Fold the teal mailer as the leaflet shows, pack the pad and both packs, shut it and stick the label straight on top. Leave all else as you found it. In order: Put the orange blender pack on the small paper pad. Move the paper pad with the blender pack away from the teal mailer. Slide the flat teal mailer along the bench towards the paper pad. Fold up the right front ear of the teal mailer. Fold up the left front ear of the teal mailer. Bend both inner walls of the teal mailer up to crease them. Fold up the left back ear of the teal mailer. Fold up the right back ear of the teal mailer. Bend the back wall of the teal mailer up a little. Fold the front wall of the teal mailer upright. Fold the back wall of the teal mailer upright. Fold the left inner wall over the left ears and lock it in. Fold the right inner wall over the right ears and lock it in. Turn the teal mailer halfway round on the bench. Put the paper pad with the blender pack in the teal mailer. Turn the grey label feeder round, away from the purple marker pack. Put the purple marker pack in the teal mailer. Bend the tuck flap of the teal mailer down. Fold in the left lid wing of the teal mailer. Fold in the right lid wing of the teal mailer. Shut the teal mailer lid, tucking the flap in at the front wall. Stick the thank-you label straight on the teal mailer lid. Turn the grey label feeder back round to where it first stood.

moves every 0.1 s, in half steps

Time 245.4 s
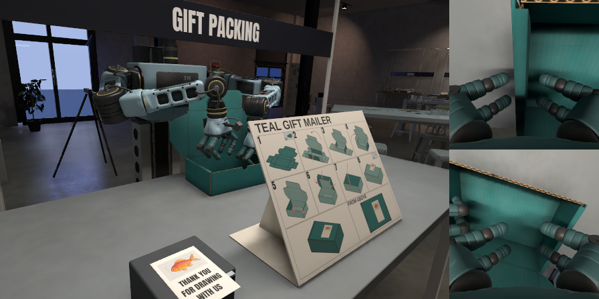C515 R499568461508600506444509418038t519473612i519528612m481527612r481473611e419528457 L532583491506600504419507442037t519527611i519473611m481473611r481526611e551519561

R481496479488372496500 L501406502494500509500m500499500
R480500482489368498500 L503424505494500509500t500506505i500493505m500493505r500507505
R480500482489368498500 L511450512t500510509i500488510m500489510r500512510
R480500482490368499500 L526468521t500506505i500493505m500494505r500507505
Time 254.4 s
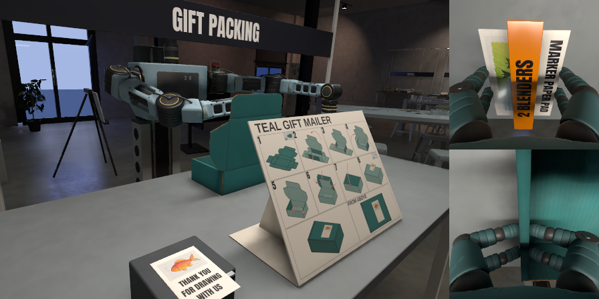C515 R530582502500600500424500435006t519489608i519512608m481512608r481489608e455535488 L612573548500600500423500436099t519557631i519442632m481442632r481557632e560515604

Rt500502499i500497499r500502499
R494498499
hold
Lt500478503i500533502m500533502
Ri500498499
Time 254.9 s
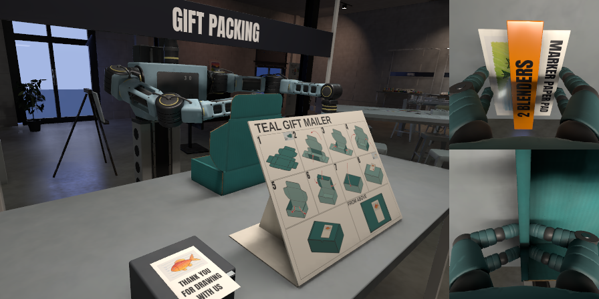C515 R530582502500600500424500435006t519489608i519512609m481512608r481489608e455535487 L612573548500600500423500436099t519557632i519442632m481442632r481557632e560515604

Rr500501499
Rt500501499
Rt500501500i500499500m500499500
Rt500501500i500499500m500500499r500501500
Rt500498500i500502500m500502500r500498500
Rt500496500i500504500m500504500r500496500
Rt500490499i500509499m500509500r500491500
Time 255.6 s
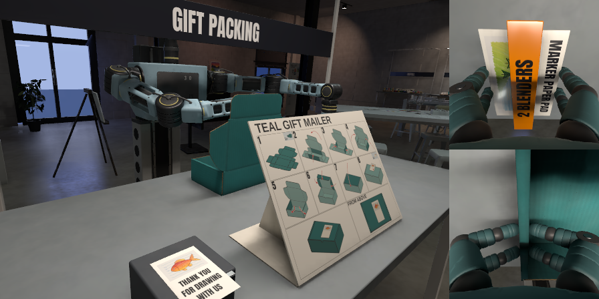C515 R530582502500600500424500435010t519487609i519513609m481514608r481487608e455535487 L612573548500600500423500436099t519557632i519442632m481442632r481557632e560515604

Rt500492500i500508500m500507501r500492501
Ri500505500
hold
Rt500496500i500504500m500504500r500496500
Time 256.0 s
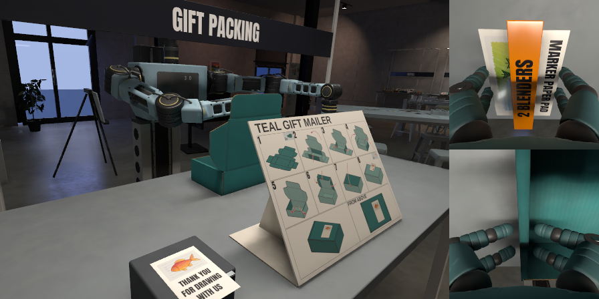C515 R530582502500600500424500435025t519479609i519520609m481520609r481480609e455535487 L612573548500600500423500436099t519557632i519442632m481442632r481557632e560515604

Rr500496500
Rm500503500
hold
R497492499t500498501i500503501m500503501r500497501 L489494498500502500500
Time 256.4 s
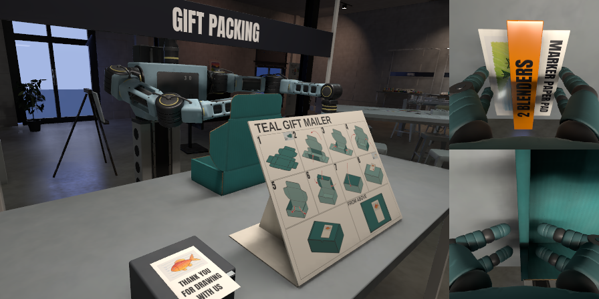C515 R530582502500600500424500435032t519476609i519524609m481524609r481476609e455535487 L612573548500600500423500436099t519557632i519442632m481442632r481557632e560515604

R497478499 L476492492500508500500
R494456502t500498501i500502501m500502501 L453486481500518500500
R491430504t500499501r500499501e503468491 L427478467500532500500
R489430505e502456484 L426478468500532500500
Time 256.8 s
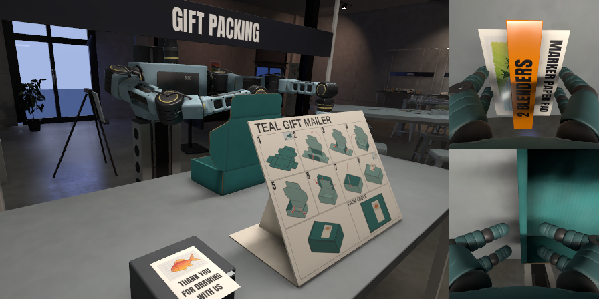C515 R530575502500600500424500435035t519474610i519526610m481526610r481474610e455533486 L604571544500600500416500446099t519557632i519442632m481442632r481557632e559515606

R492450503e501442480 L447484478500522500500
Re501434480
R497494499e497428481
Re498424487
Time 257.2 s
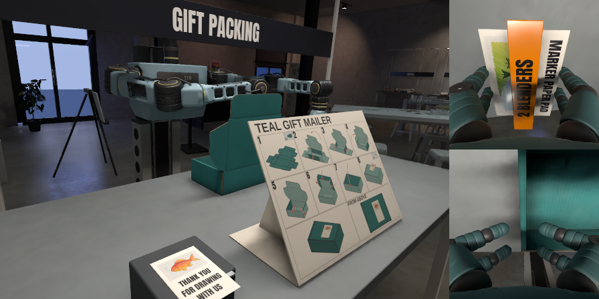C515 R529570502500600499424499435035t519474610i519526610m481526610r481474610e455522483 L599570542500600500413500451099t519557632i519442632m481442632r481557632e559514607

R482484495501504497500t500499501i500502501m500502501r500499501e487430477 L477490491500510500500e501500497
R458458485498506497500e470438460 L441480473500526500500e501498502
R429444466495510496500i500501501m500501501r500499501e442448435 L406472457500540500500e498492497
R401448446493514497500i500501501m500501501e419448422 L386470449500548500500
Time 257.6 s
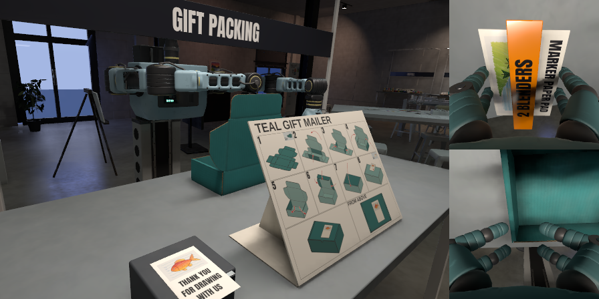C515 R522564499502600497421500438037t519473611i519527611m481527611r481473611e450511476 L590567537500600500406500465099t519557632i519442632m481442632r481557632e559514608

R393460437492516496500e404388437 L390474451500548500500
R397472437493516497500e407350469 L402482455500542500500
R407476440493516497500e417342498 L414486462501538502500
R408478439494516499500e416368511 L415490463501538502500
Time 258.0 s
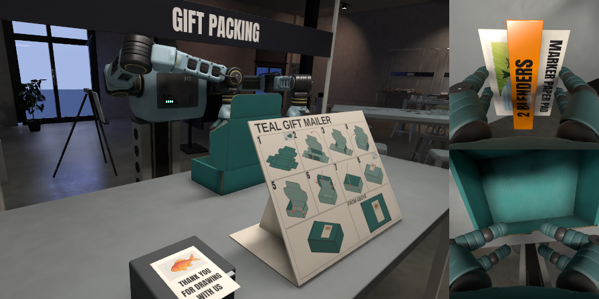C515 R509562491504600494417500444038t519473611i519527611m481527611r481473611e436492468 L574565529501600501401501490099t519557632i519442632m481442632r481557632e559513605

R501496504500500500500 L503496505500498500500
R497500499
hold
hold
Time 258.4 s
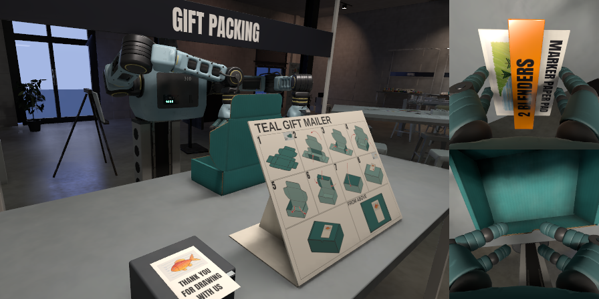C515 R508562491503600494417499444038t519473611i519527611m481527611r481473611e435492468 L576565530501600500401501487099t519557632i519442632m481442632r481557632e559513605

hold
R497504502500462500500
R497508502500422500500
R496514501500388500500e490526485
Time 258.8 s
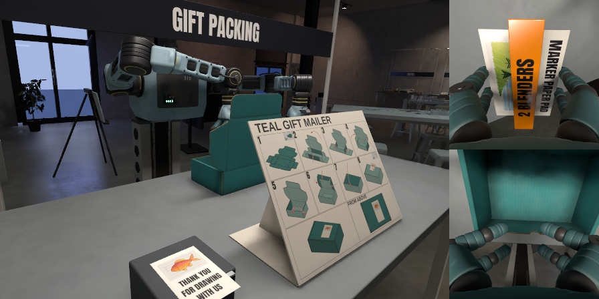C515 R508563491504600495434499424038t519473611i519527611m481527611r481473611e435494467 L576565531501600500401501486099t519557632i519442632m481442632r481557632e559513605

R496514498500376500500e491524487
R496512498500376500500e491524487
R497506499500384500500e492522488
R498502501500420500500
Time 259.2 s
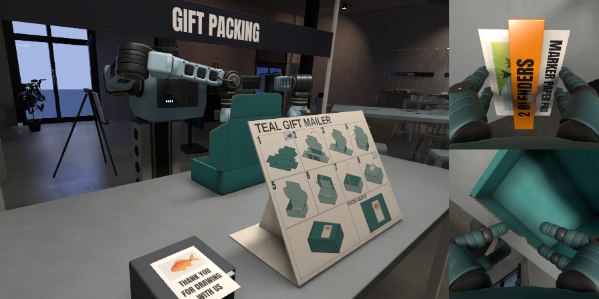C515 R508565491506600499492499400038t519473611i519527611m481527611r481473611e434498464 L576565530501600500401501486099t519557632i519442632m481442632r481557632e559513605

R497500499
hold
hold
hold
Re499518496
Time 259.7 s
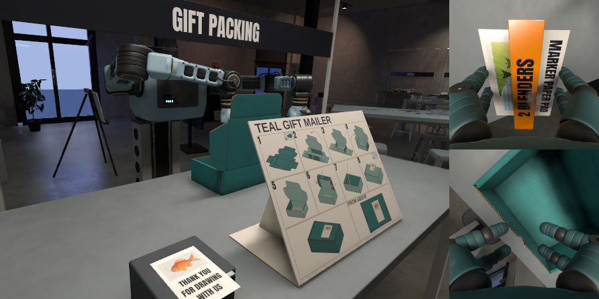C515 R508565491506600500510499401038t519473611i519527611m481527611r481473611e433498464 L576565531501600500401501486099t519557632i519442632m481442632r481557632e559513605

Re501546490
Re501572487
Re502592489
Re504594495 Le501494497
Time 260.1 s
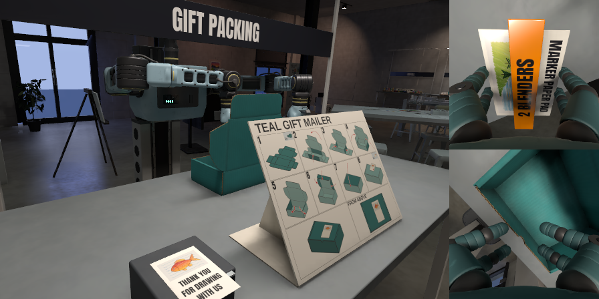C515 R508565491506600500510499400038t519473611i519527611m481527611r481473611e433508462 L576565531501600500401501486099t519557632i519442632m481442632r481557632e559513605

Re507590503
Re506564506
hold
hold
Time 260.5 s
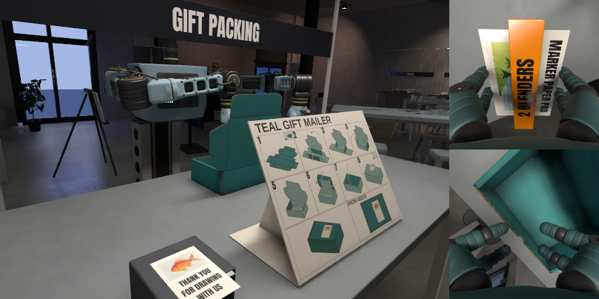C515 R508565491506600500510499400038t519473611i519527611m481527611r481473611e434520462 L576565531501600500401501486099t519557632i519442632m481442632r481557632e559513605

hold
R483498490499504498500
R469496475498510497500 L494496499
R442494450494520494500 L483496492499506498500
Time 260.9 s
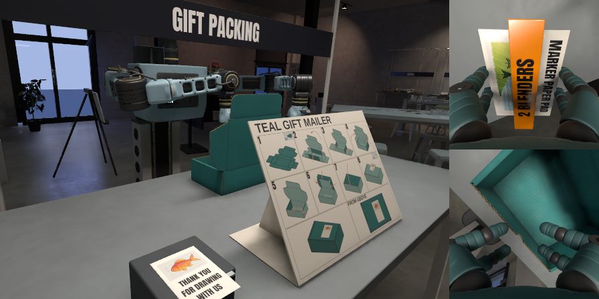C515 R506565489507600499508498400038t519473611i519527611m481527611r481473611e432521461 L576565531501600500401501486099t519557632i519442632m481442632r481557632e559513605

R420492428493528493500 L464496486499514498500
R402490412490534492500 L435496471500528500500
R395490405490538492500 L410494459500540500500
R392490401490540492500 L390494451501548502500
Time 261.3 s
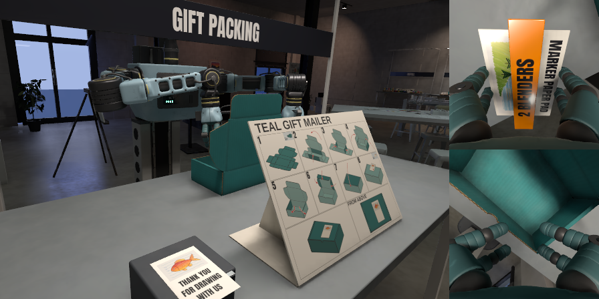C515 R492563475511599492489493401038t519473611i519527611m481527611r481473611e414521455 L567565526501600500400501500099t519557632i519442632m481442632r481557632e560513603

R393490398488542493500 L382494447500552500500
R394490396488546493500e377488496 L378496445501554502500
R395490395487548492500 L379496442499554503500
R397490393487548492500 L383498434499550503500
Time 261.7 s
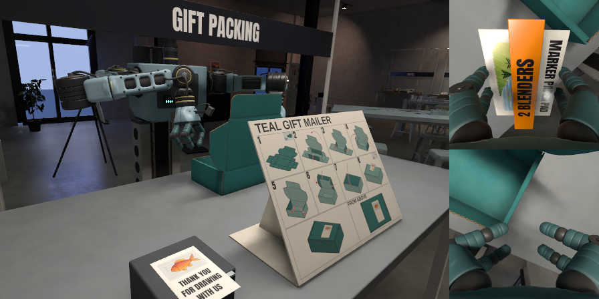C515 R474562457513598483464489408038t519473611i519527611m481527611r481473611e392520453 L547564517501600500405501531099t519557632i519442632m481442632r481557632e560513592

R397490393487548492500 L394498425498546501500
R399490392486548490500 L405498409500542500500
R400490394486548490500 L416496400500538500500e464498379
R401490393484548491500 L418498393498536501500e454492382
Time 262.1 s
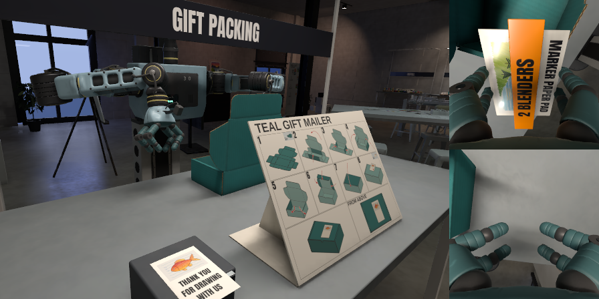C515 R457560438513595472438485423038t519473611i519527611m481527611r481473611e374518458 L530564502501600501416500555099t519557632i519442632m481442632r481557632e556513573

R402488395486548493500e434488530 L423498393498534501500
R405490398487546492500 L427498395498532501500
R410488406487544492500 L431496402498530501500
R428492425488536493500 L445498421497524499500
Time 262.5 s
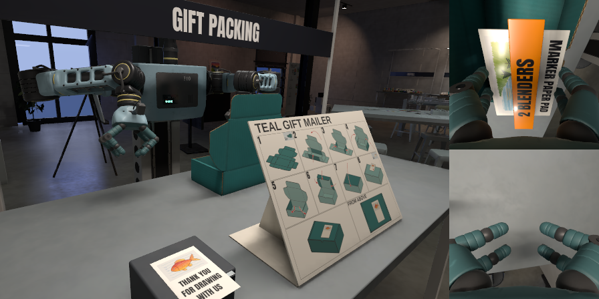C515 R441559420509592462419484444038t519473611i519527611m481527611r481473611e363517463 L517564484500600501429499570099t519557632i519442632m481442632r481557632e546511554

R448492448492526496500 L460498445497518499500
R474494472 L480498470
R489496491497506499500
hold
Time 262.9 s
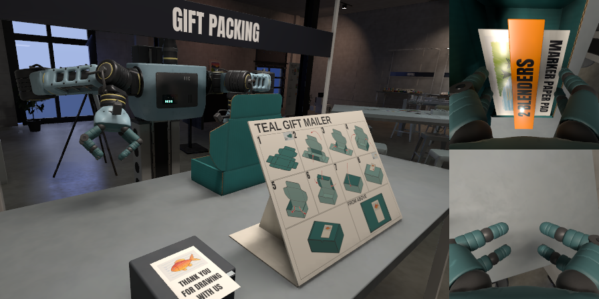C515 R434558413506591459413485454038t519473611i519527611m481527611r481473611e360516465 L512564476501600501435500576099t519557632i519442632m481442632r481557632e540512547

hold
hold
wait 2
R502498503 L502498503
R503496505 L503498505
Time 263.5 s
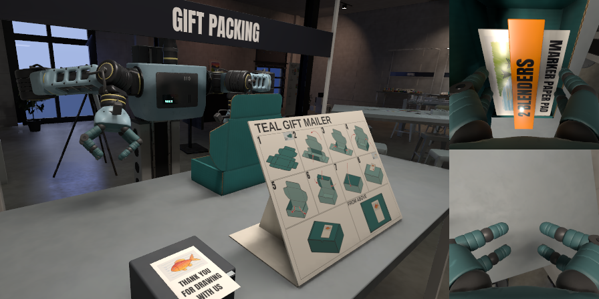C515 R434558413506591458413484454038t519473611i519527611m481527611r481473611e360516465 L512564476501600500434500575099t519557632i519442632m481442632r481557632e540512547

R503496505
hold
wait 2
L501506502
L501518502
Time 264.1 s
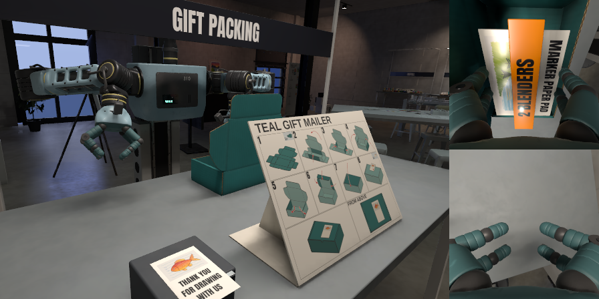C515 R434558413506591458413484454038t519473611i519527611m481527611r481473611e360516465 L512565476501600500434500575099t519557632i519442632m481442632r481557632e540512547

L501540502
L503558501
L501574502
L501582502
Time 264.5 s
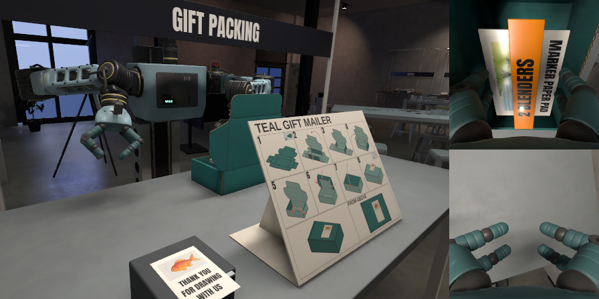C515 R434558413506591458413484454038t519473611i519527611m481527611r481473611e360516465 L513574476501600500434500575099t519557632i519442632m481442632r481557632e540516547

L499576503
L501564502
L501544502t500478502m500532502r500469502
L501528504t500483502i500525502m500524502r500476502
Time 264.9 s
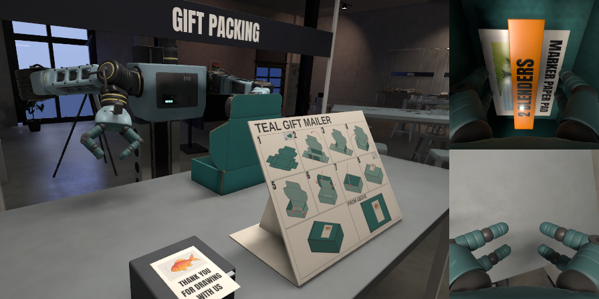C515 R434558413506591458413484454038t519473611i519527611m481527611r481473611e360516465 L513586475501600500434500575099t519557632i519442632m481442632r481557632e539522547

Lt500494501i500508502m500508502r500492502
Lt500501500i500499500m500499500r500501500
Lt500503500i500497500m500497500r500503500
Lt500504500i500497500m500497500r500504500
Li500498501m500498501
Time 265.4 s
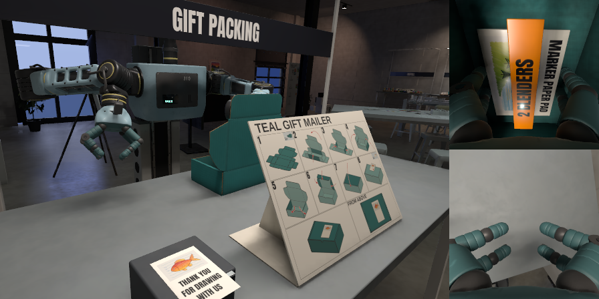C515 R434558413506591458413484454038t519473611i519527611m481527611r481473611e360516465 L513587476500600500434500575108t519561632i519437632m481437632r481561632e539523547

L501500502
Lt500502500r500502500
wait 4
Li500500499m500499499
Lt500500501
L499498503
L499486503t500499501
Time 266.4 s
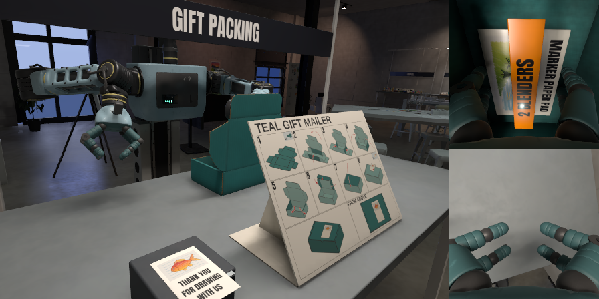C515 R434558413506591458413484454038t519473611i519527611m481527611r481473611e360516465 L513587476500600500434500575109t519563633i519437631m481437632r481562632e539523547

L499468503t500499500
L499438503m500501500
L501412504t500498498i500505499m500505499r500496499e506458501
L505398514t500492498i500510499m500511499r500490499e513446508
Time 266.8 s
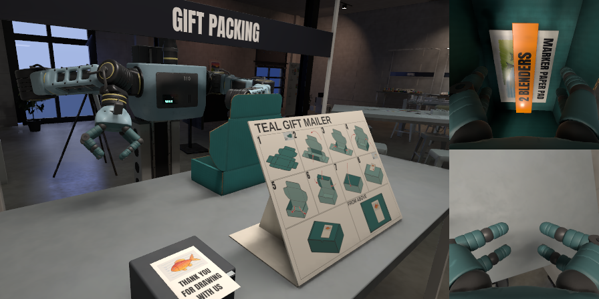C515 R434558413506591458413484454038t519473611i519527611m481527611r481473611e360516465 L513576476501600500434501575104t519560632i519440631m481439631r481560632e540519547

L509400528t500491499i500506500
L522420558t500496500i500505500m500505500r500496500
L536444586499498498500t500499500i500504500m500503500r500498500
L558466608495494496500t500492501i500515502m500513502r500488502
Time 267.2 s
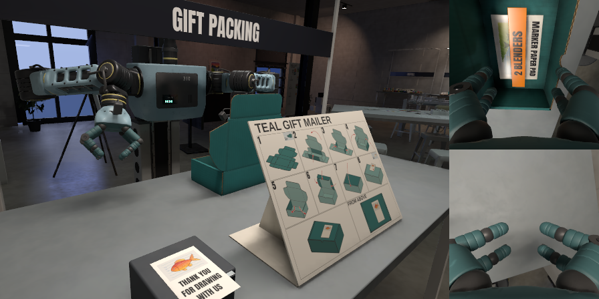C515 R434558413506591458413484454038t519473611i519527611m481527611r481473611e360516465 L516564483501600499434501575092t519554631i519446631m481447631r481554631e546512554

L575482616491488494500t500496500i500506501m500507501r500494501
L593492613487484492500t500489501i500516501m500517501r500483501
L604496608484480491500t500503499i500494499m500494499r500505499e552498648
L613498603481478489500t500505499
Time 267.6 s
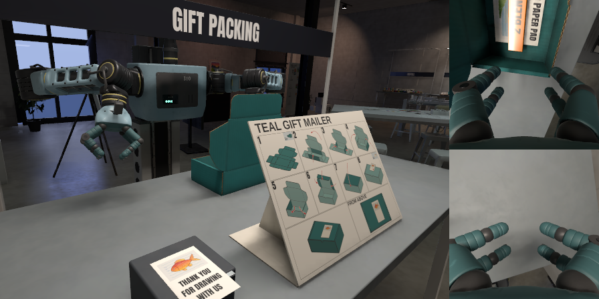C515 R434558413506591458413484454038t519473611i519527611m481527611r481473611e360516465 L530562502506599491429510569072t519546632i519458632m481458632r481543633e557512577

L614500602481476489500
L612500598481476489500r500505499
L604500594482478488500
L585500576486482490500
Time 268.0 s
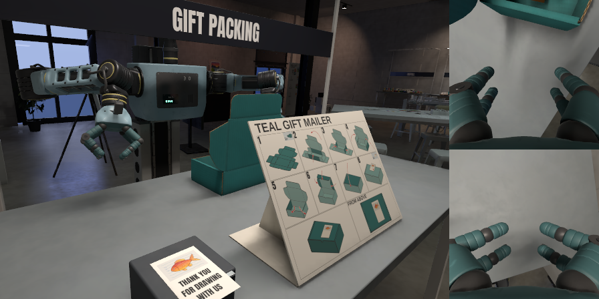C515 R434558413506591458413484454038t519473611i519527611m481527611r481473611e360516465 L549561518514597480421523557088t519552631i519448631m481448631r481552631e560513603

L561500555492486491500
L532500529
L513500513499496498500
hold
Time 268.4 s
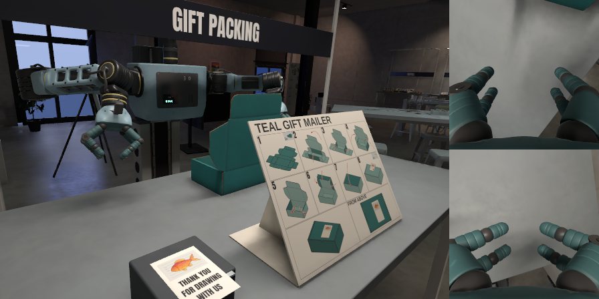C515 R434558413506591458413484454038t519473611i519527611m481527611r481473611e361516465 L557562525518596477419528551088t519552631i519448631m481448631r481552631e558514613

hold
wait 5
Rt500498502i500502502m500502502r500498502
Rt500490511i500510511m500510511r500490511
Rt500477518i500524518m500524518r500476518
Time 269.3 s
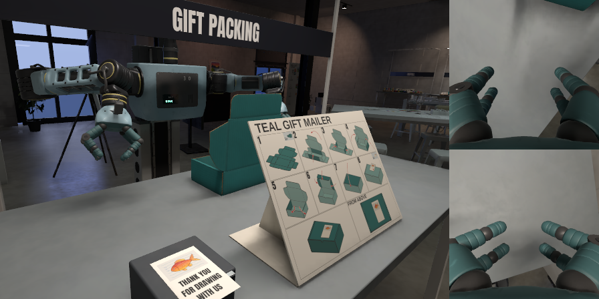C515 R434558413506591458413484454050t519467619i519533618m481533618r481467618e361516465 L557562525518596477419527551088t519552631i519448631m481448631r481552631e558514613

Rt500469517i500533517m500533517r500467517
Rt500475509i500528510m500528510r500472510
Ri500518503m500518503r500482503
Rt500493500
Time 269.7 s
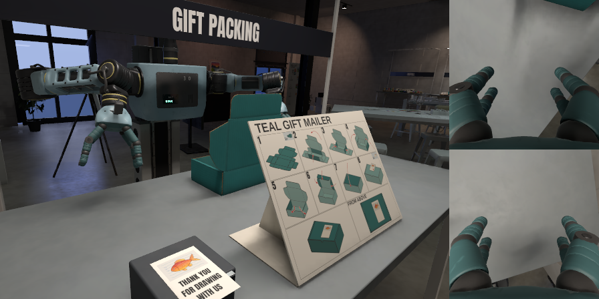C515 R434558413506591458413484454111t519437632i519564631m481564631r481436631e361516465 L557562525518596477419527551088t519552631i519448631m481448631r481552631e558514613

hold
hold
B502497504
B507490516
B514480534
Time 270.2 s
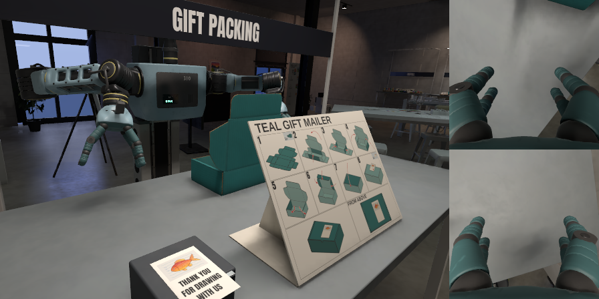C515 R435557413506590458413484454111t519434631i519566631m481566631r481434631e362516462 L557561525518596477418527550088t519552631i519448631m481448631r481552631e557514613

B521470551
B527463562
B530460568
B530461568
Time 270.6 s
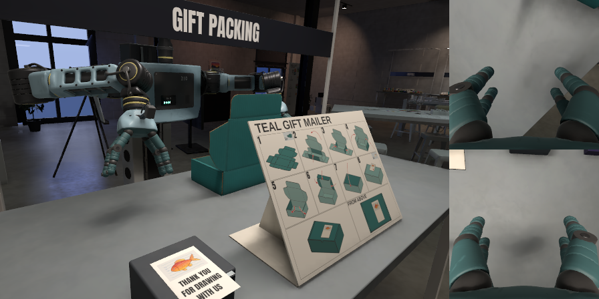C515 R455558399512591459421484441111t519434631i519566631m481566631r481434631e377516435 L559561529521596480412527538088t519552631i519448631m481448631r481552631e544514616

L499500503 B526465562
B521471551
B514480535
B507490517
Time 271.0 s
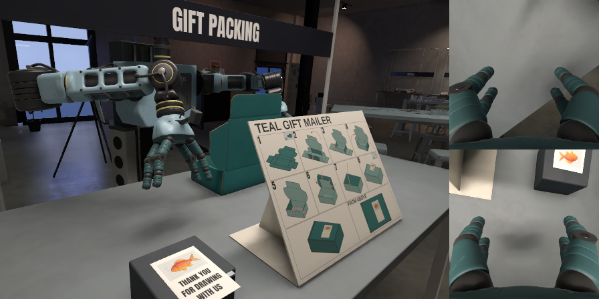C515 R481558387519591462432484428111t519434631i519566631m481566631r481434631e394516413 L561562533524596485406527522088t519552631i519448631m481448631r481552631e533514617

B501491506
B498480507
B498464514
B498451520
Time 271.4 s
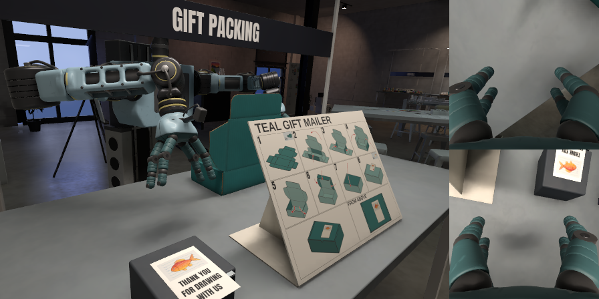C515 R482557386520590462434483427111t519434631i519566631m481566631r481434631e393516406 L559562533524596484406527520088t519552631i519448631m481448631r481552631e527514613

L494496487 B498444522
B497444522
B498450520
B498461516
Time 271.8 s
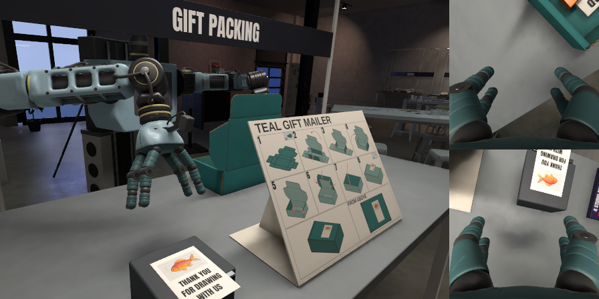C515 R477558367522591464439485422111t519434631i519566631m481566631r481434631e389516385 L544561519526596487405528514088t519552631i519448631m481448631r481552631e510514601

R503496508 B499476510
hold
hold
hold
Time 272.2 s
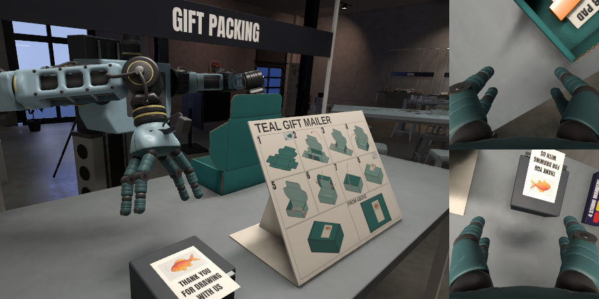C515 R477558364523591464440484421111t519434631i519566631m481566631r481434631e389516379 L542562517526596487405527512088t519552631i519448631m481448631r481552631e505514597

hold
hold
hold
hold
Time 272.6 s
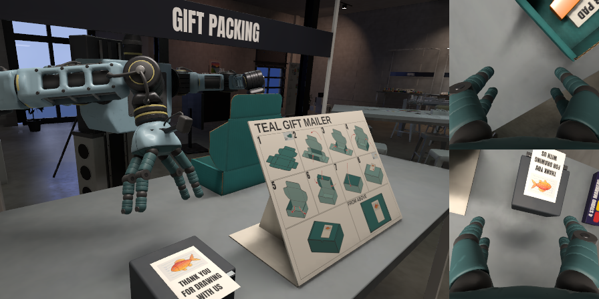C515 R477558364523591464440484421111t519434631i519566631m481566631r481434631e389516380 L542561517526596487405527512088t519552631i519448631m481448631r481552631e505514597

hold
hold
Rt500496498i500503498m500503498r500497498
Rt500487494i500512494m500512494r500488494
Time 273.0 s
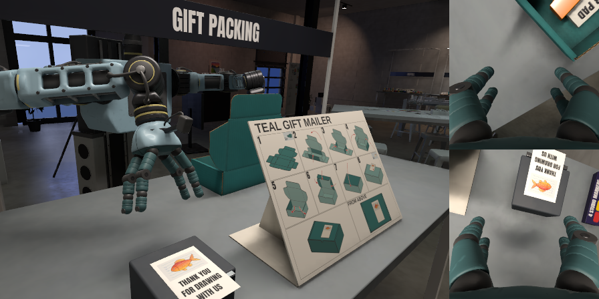C515 R477558364523591464440484421111t519434631i519566631m481566631r481434631e389516380 L542562517526596487405527512088t519552631i519448631m481448631r481552631e505514597

Rt500478487i500522487m500522487r500478487
Rt500477484i500524484m500524484r500475484
Rt500484487i500518486m500518486
Rr500490492
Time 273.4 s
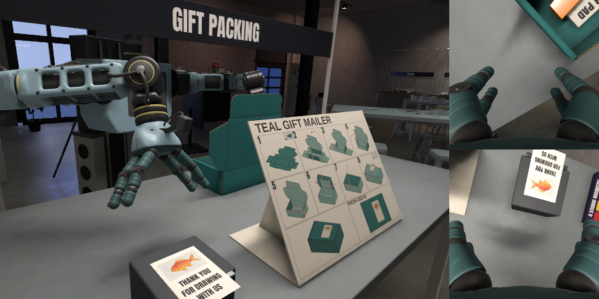C515 R477558364523591464440484421111t519409616i519590617m481590617r481410617e389516380 L542562517526596487405527512088t519552631i519448631m481448631r481552631e505514597

Ri500505496m500505496r500496496
hold
Rt500503502i500495503m500495503r500503502
R503500491504502502500t500513508i500487508m500487508r500513508
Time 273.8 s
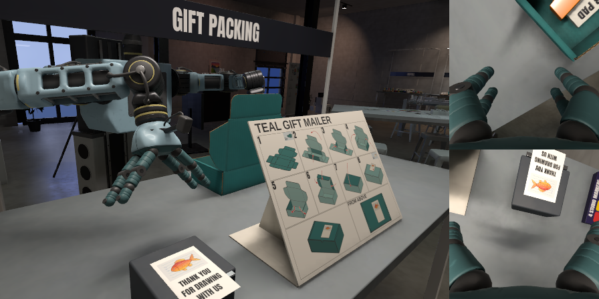C515 R477558364523591464440484421111t519409615i519593614m481593614r481406614e389516380 L542562517526596487405527512088t519552631i519448631m481448631r481552631e505514597

R510500476511506505500t500513509
R523500451522514512500t500506503i500494504m500494504r500512508
R535502426533522516500t500504502i500495503m500495503r500505503
R542506409539526519500t500503502i500498501m500498501r500501500
